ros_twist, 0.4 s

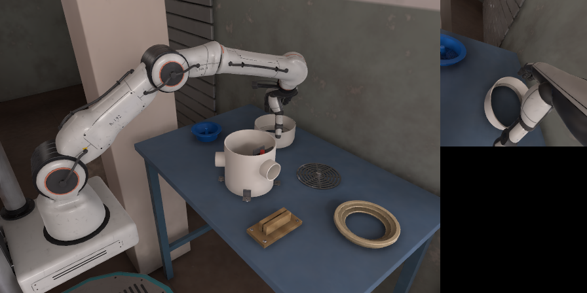R 813 11 69, -1 -1 -100, 58 81 -1, 136, tips 21 -39 162, 30 171 161, 6 172 162, -18 172 157, -41 167 131. Base. Camera -14 -768 664, 50 69 -53, 80 -60 -2

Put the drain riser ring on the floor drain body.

twist: {linear: {x: -0.001, y: 0.001, z: -0.032}, angular: {x: 0.00, y: 0.00, z: 0.00}}
gripper: {position: 0.136}
thumb: {thumb_x: 0.000, thumb_y: 0.000, thumb_z: 0.000}
index: {index_x: 0.000, index_y: 0.000, index_z: 0.000}
middle: {middle_x: 0.000, middle_y: 0.000, middle_z: 0.000}
ring: {ring_x: 0.000, ring_y: 0.000, ring_z: 0.000}
little: {little_x: 0.000, little_y: 0.000, little_z: 0.000}
cmd_vel: {linear: {x: 0.000, y: 0.000}, angular: {z: 0.000}}
